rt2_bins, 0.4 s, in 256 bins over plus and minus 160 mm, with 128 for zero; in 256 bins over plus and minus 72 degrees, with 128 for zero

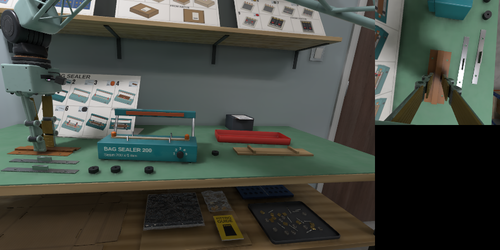R 930 -509 31, -1 0 -100, 13 99 0, 31. Base. Camera 540 101 237, -14 -96 -23, -99 13 4

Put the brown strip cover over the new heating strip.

0 128 128 125 128 128 128 211 128 128 128
